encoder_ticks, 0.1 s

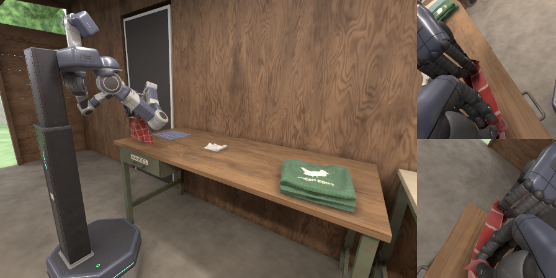R joints 18 52 -55 99 72 -92 -25, 389 33 1018, -6 0 -100, 0 100 0, 0, tips 16 43 122, 21 56 125, 4 55 125, -12 52 122, -27 54 109. L joints 56 55 -62 103 91 -101 -48, 391 172 1018, -6 0 -100, 1 100 0, 0, tips 16 -42 123, 21 -57 125, 4 -57 124, -12 -53 121, -27 -55 109. Torso joints 625. Base. Camera -404 -1193 1243, 77 59 -26, 61 -79 2
2248,2636,1424,3177,2862,1002,1762,0,16,43,122,21,56,125,4,55,125,-12,52,122,-27,54,109,2687,2677,1340,3216,3082,901,1497,0,16,-42,123,21,-57,125,4,-57,124,-12,-53,121,-27,-55,109,625,0,0,2048

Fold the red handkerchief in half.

2232,2671,1451,3172,2899,977,1793,0,17,48,120,20,52,124,4,54,124,-12,52,122,-27,54,109,2681,2732,1344,3209,3143,902,1533,0,16,-48,121,21,-53,124,4,-56,124,-12,-53,121,-27,-55,109,625,0,0,2048
